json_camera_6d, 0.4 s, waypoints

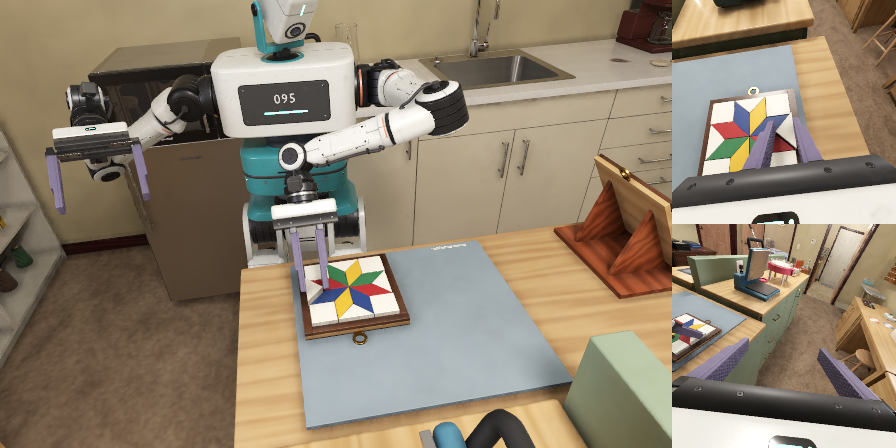R -421 -46 809, 38 82 -44, -90 20 -39, 128. L -44 121 898, 14 99 -6, -99 13 -10, 33. Base. Camera 669, -6 -82 -57
{"right": {"position": [-0.421, -0.046, 0.809], "rotation": [0.231, -0.543, -0.807, -0.898, 0.201, -0.392], "gripper": 0.128}, "left": {"position": [-0.044, 0.121, 0.898], "rotation": [0.089, -0.069, -0.994, -0.986, 0.135, -0.098], "gripper": 0.033}, "base": [0.000, 0.000, 0.000]}

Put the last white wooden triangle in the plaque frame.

{"right": {"position": [-0.421, -0.046, 0.809], "rotation": [0.235, -0.544, -0.806, -0.894, 0.204, -0.398], "gripper": 0.128}, "left": {"position": [-0.042, 0.123, 0.899], "rotation": [0.089, -0.068, -0.994, -0.986, 0.135, -0.098], "gripper": 0.028}, "base": [-0.001, 0.000, 0.000]}
